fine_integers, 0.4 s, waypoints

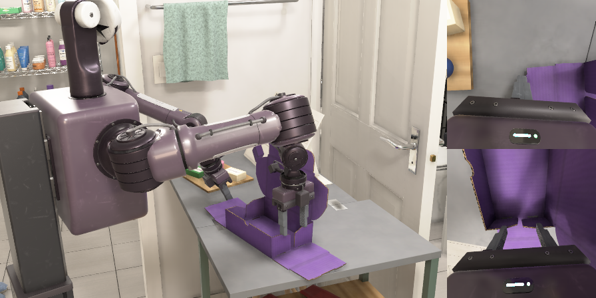R 532 -110 75, 2 0 -100, 100 8 2, 63. L 551 262 23, 41 -3 -91, -9 -100 -1, 0. Base. Camera -249 -1076 716, 48 82 -32, 85 -52 -4
53169,-10986,7487,21267,22954,189,6260,55097,26233,2328,30604,-1478,6547,0,0,0,0

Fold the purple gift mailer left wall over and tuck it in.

53059,-11242,5951,21408,23084,-40,6492,55226,25919,2468,28944,-426,6643,0,-19,-14,-7
